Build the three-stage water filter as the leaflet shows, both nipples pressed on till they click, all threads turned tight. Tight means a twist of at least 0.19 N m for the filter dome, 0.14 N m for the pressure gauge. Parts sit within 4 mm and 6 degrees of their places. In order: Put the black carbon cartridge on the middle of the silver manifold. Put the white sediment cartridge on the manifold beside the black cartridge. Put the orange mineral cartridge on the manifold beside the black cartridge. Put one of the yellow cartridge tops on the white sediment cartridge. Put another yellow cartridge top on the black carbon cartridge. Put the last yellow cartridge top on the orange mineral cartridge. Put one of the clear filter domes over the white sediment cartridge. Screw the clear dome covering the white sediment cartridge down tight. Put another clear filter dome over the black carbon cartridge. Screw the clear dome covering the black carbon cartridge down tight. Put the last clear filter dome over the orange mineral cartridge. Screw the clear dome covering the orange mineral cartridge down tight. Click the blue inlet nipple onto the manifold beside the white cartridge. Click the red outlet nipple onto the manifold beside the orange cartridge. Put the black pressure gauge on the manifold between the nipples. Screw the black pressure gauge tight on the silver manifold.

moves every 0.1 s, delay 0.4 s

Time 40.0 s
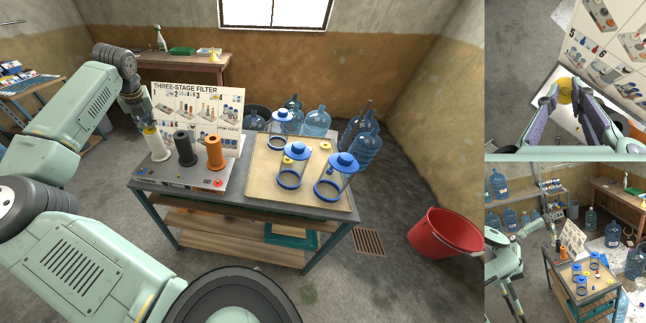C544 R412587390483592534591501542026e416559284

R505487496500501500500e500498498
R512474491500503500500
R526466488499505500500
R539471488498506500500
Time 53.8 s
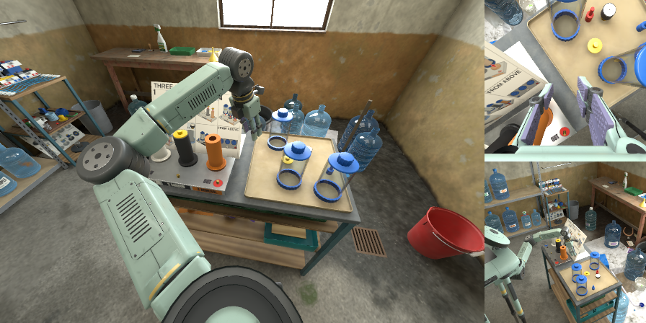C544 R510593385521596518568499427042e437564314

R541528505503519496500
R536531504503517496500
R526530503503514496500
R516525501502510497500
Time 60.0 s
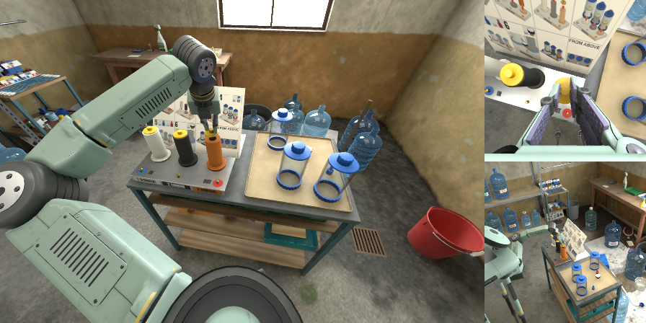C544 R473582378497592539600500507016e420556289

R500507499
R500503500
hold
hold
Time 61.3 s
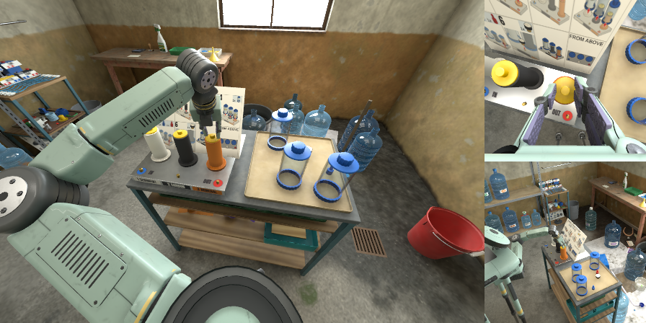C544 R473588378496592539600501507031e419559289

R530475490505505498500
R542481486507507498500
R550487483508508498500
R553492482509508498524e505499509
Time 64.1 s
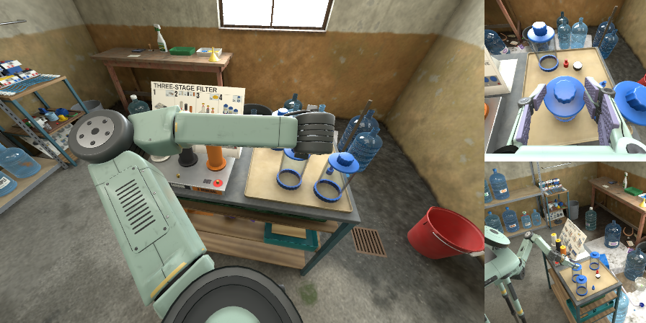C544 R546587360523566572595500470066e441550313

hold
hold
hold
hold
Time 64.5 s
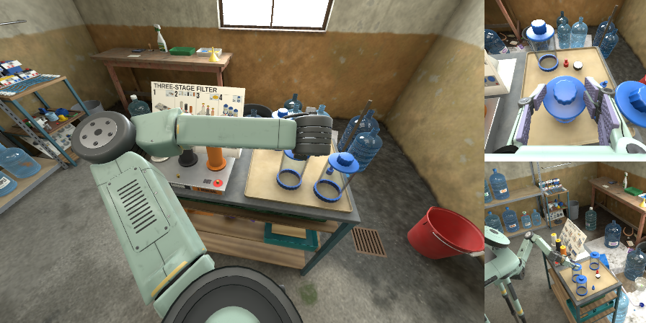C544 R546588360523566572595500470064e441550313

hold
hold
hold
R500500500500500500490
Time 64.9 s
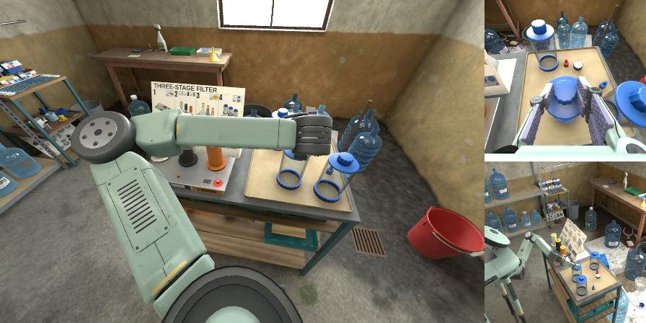C544 R546588360523566572595500470041e441550313

hold
hold
hold
hold
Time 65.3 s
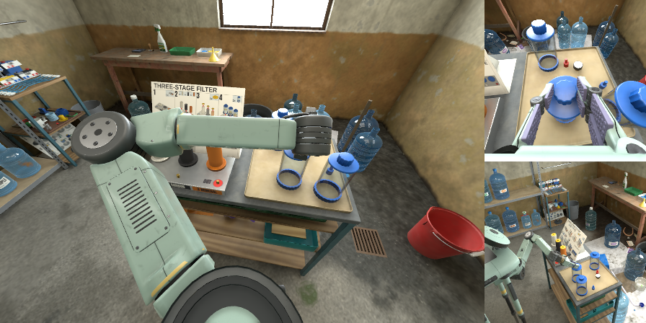C544 R546588360523566572595500470040e441550313

R500485500500499500500
R500470500
R499453500500498500500
R497446500500498500500e505482495
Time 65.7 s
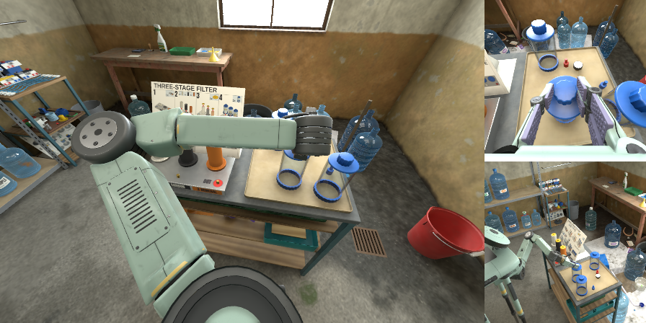C544 R546588360523566572595500470040e441550313

R492442502499497500500e505493501
R484443504499496500500e502496500
R473451506499495500500e495494492
R463457508500493500500
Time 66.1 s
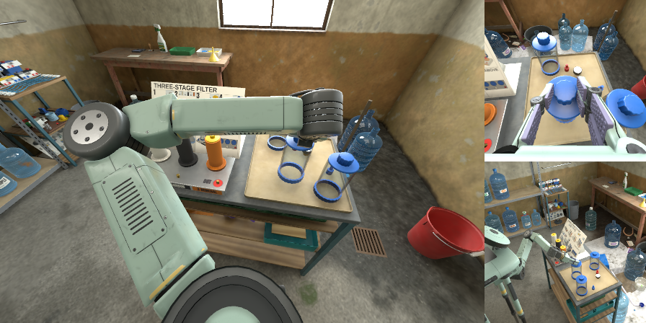C544 R546578360522566571596500471040e442546312

R454465510500493500500
R449474511499492500500
R445482512499492500500
R444487512499492500500
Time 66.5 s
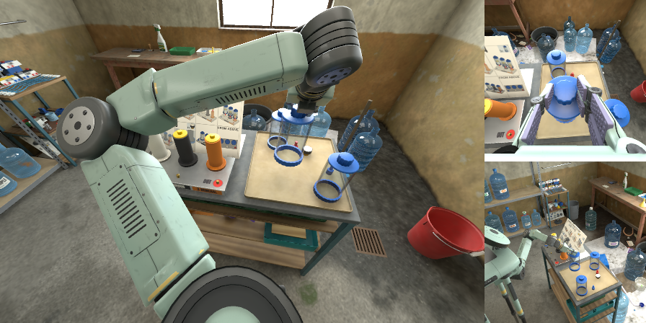C544 R537553362517568571597500477040e443542311

R441490513499492500500
R442490512500492501500e479504474
R442490512500491501500
R443490511500492501500
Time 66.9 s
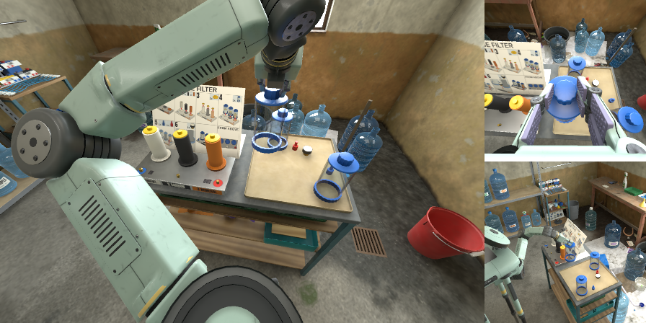C544 R520544366511569571599499486040e435542302

R443491512500492500500
R442490512500492500500
R444490512500492500500
R444490512500492501500
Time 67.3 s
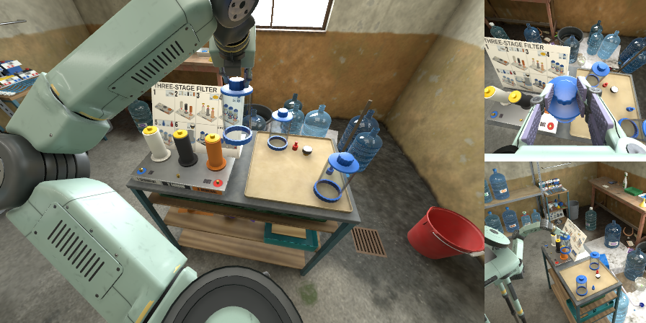C544 R496540371502570571600500497040e426544292

R442490512501491501500
R444490511501492501500e494505491
R443490512501492500500e495504492
R442491512501492500500e497501493
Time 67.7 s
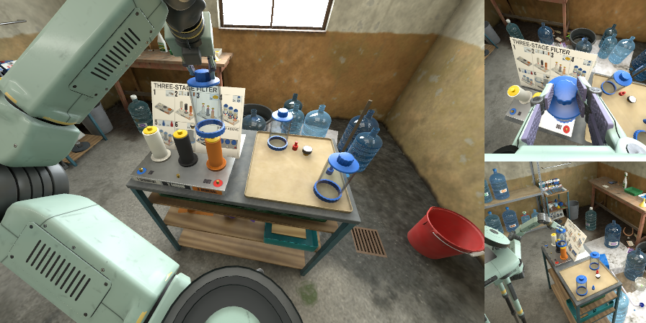C544 R470536377493571571600500509040e421546285

R443493512502492501500e497500493
R443496512502491501500
R446508511502492501500
R450521510502492501500
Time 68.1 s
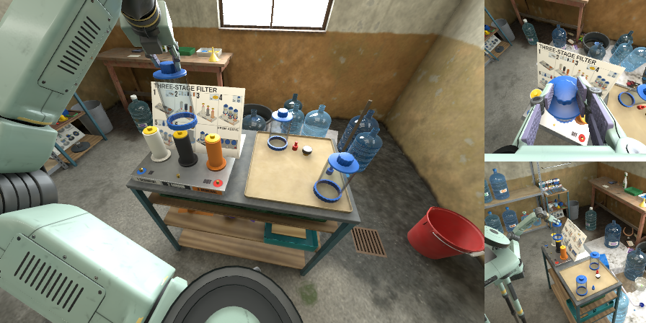C544 R446532382485570570598500520040e418548281

R461536508502493501500
R473547506502494500500
R486554503502496500500
R494557501501497500500
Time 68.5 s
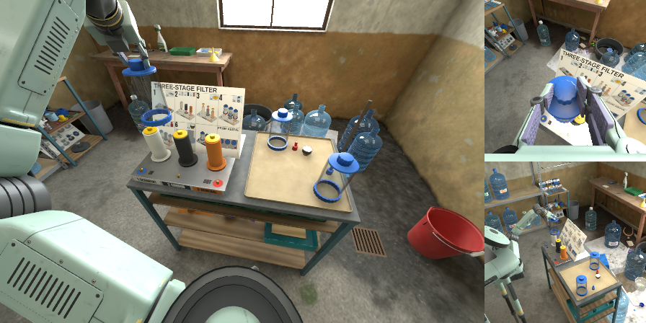C544 R423534386476568569595501532040e417549278

R499558500500497500500e492537491
R501552500500498500500
R501542500
R501529499500499500500
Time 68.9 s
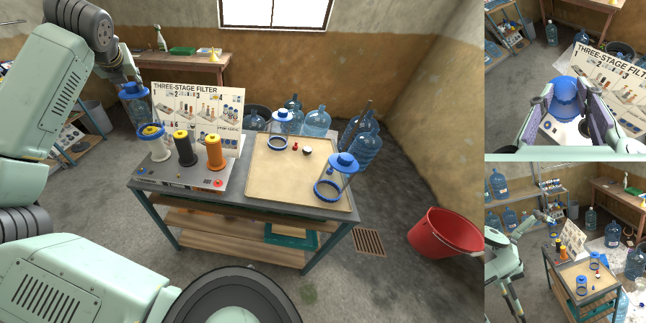C544 R413553389471566569592500539040e412560274

R501514499
hold
hold
hold
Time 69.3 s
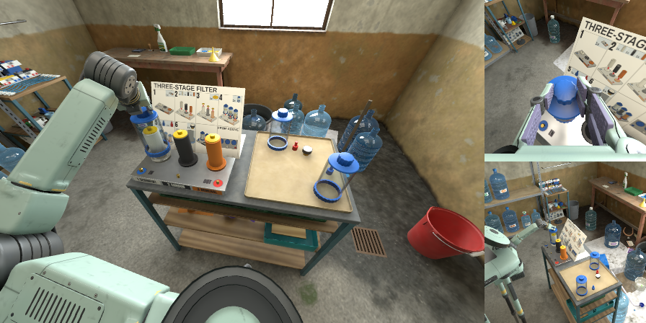C544 R413573389469566569591500541040e410574270

hold
R500503500
R499507500
R499510500
R499508500
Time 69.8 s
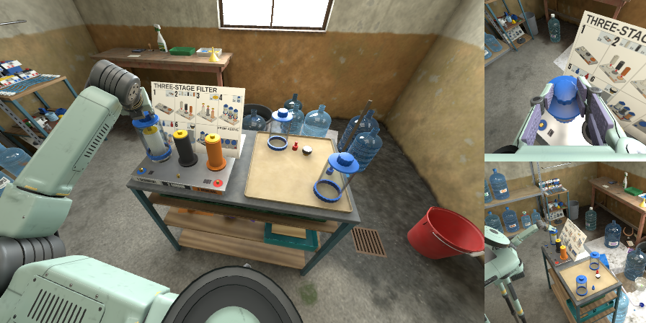C544 R413575389468566568591500542040e409576269

R500504500
hold
hold
R500501500500500500511
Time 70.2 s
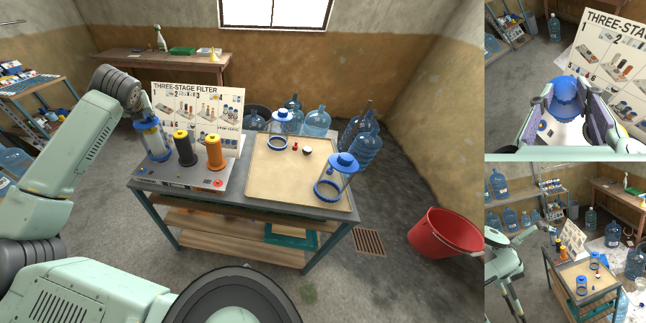C544 R412578389468566568591500542040e409577269

hold
hold
hold
R500500501497498498500
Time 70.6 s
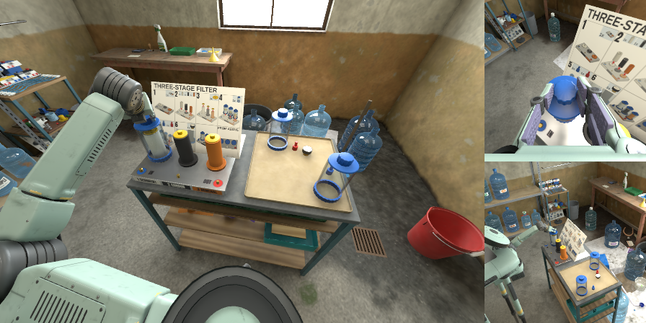C544 R412579389468566568591500542040e409578269

R499499502492494495500
R499498502487491493500
R499499502485490492500
R500500502485490491500
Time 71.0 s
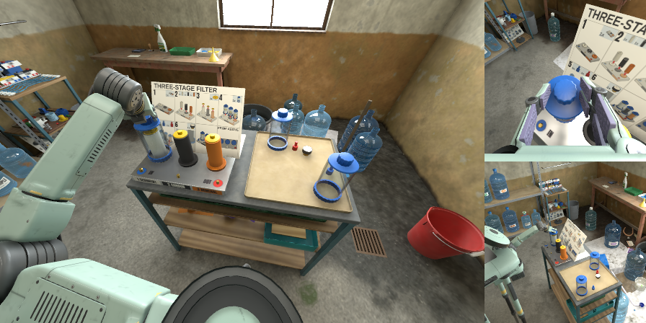C544 R412579389468566568591500542051e409578269

R499500503486489490500
R499500502486489490500
R499502501486489490500
R500503501487490489500
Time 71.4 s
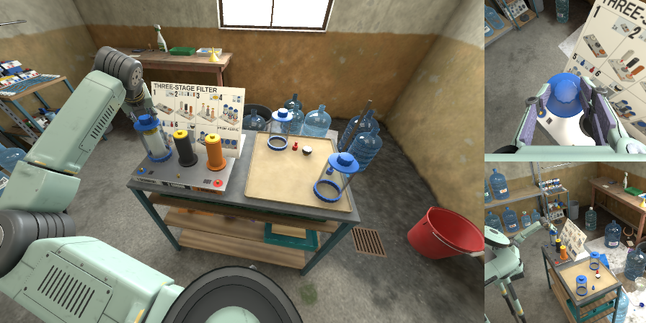C544 R412579390469580551585500553051e412570278

R500503501487490488500e520477525
R500503500487489488500e522472523
R499501500489489489500
R499501501489489488500
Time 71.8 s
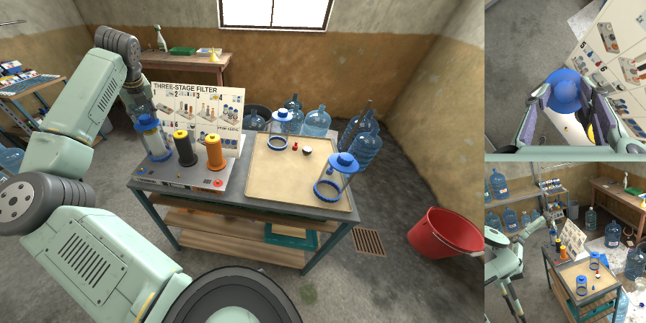C544 R412579390475592530576499565051e419563290

R499503501489490487500
R500503500492486490500
R500502499497478495500
R499500499499467499500
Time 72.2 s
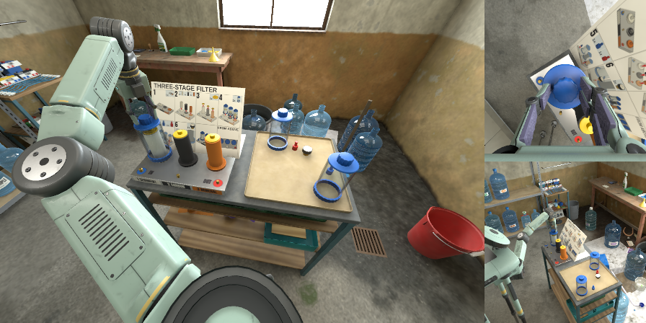C544 R411580391489599510565499576051e427554300

R499500500500453500500
R500500501500445501500
R500500500500442501500
R500500500500440500500
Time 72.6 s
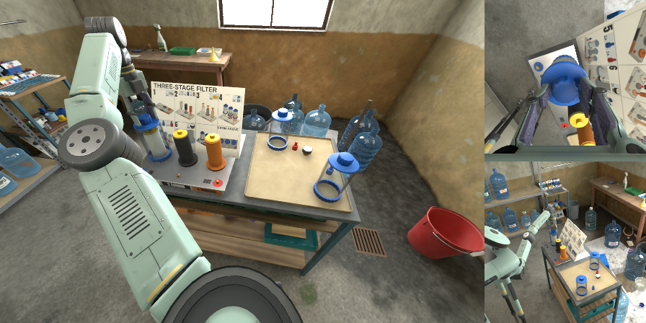C544 R412581391501600500544500590051e437552310

R500500500500441500500
R500500500500442500500
R500500500500442500500
R500500500500447500500
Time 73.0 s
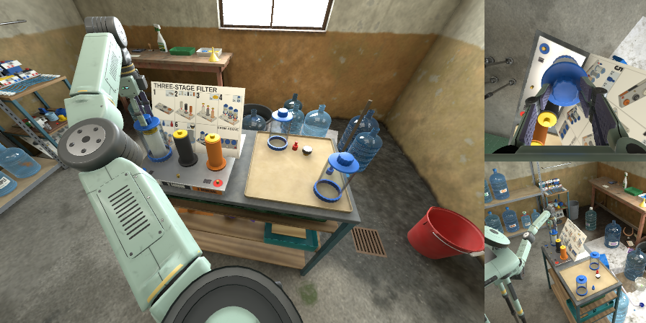C544 R411581391500600500469500595051e437552310

R500500500500457500500
R500500500500479500485
R500500500500504500500
R500500500500528500500
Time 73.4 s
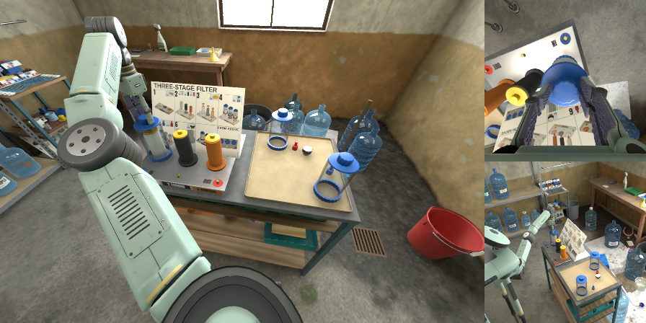C544 R411581391500600500410500543051e437552310

R500501500500545500500
R500501500500555500500
R500501500500557500500
R500501500500557500493
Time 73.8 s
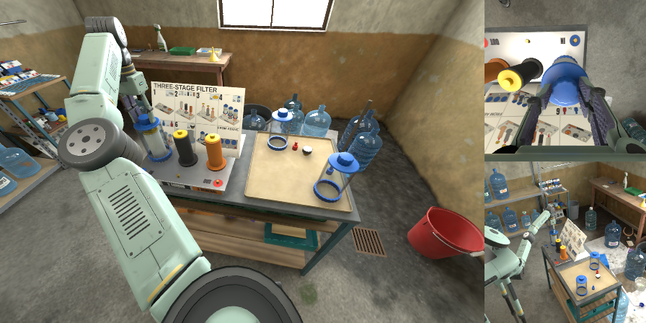C544 R411581391500600500403500526044e437552310

R500501500500557500504
R500501500500557500500
R500501500500557500500
R500501500500557500500
